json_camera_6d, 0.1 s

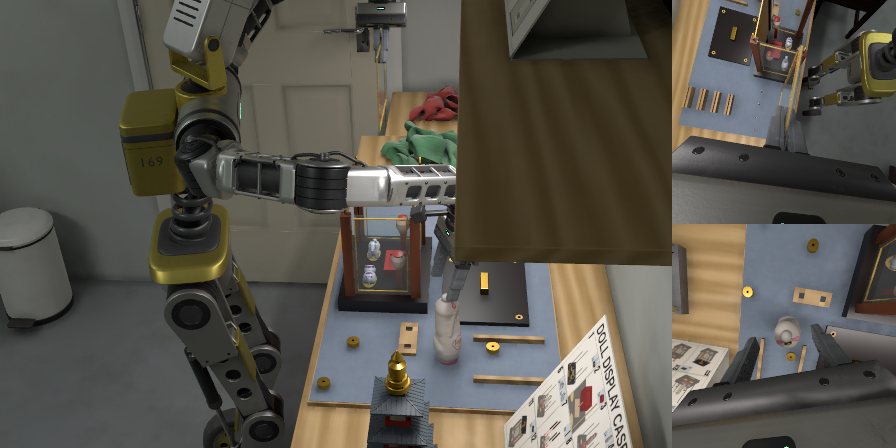R 203 108 1642, -19 86 48, -25 -51 82, 70. L 102 -380 2016, -3 100 1, -99 -3 15, 3. Base. Camera 1186, -6 -84 -54
{"right": {"position": [0.203, 0.108, 1.642], "rotation": [-0.949, -0.038, -0.312, -0.250, -0.511, 0.822], "gripper": 0.070}, "left": {"position": [0.102, -0.380, 2.016], "rotation": [-0.147, 0.005, -0.989, -0.989, -0.029, 0.147], "gripper": 0.003}, "base": [0.000, 0.000, 0.000]}

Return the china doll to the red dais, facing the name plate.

{"right": {"position": [0.205, 0.116, 1.648], "rotation": [-0.948, -0.035, -0.315, -0.254, -0.510, 0.822], "gripper": 0.070}, "left": {"position": [0.102, -0.380, 2.016], "rotation": [-0.147, 0.005, -0.989, -0.989, -0.029, 0.147], "gripper": 0.000}, "base": [0.000, 0.000, 0.000]}
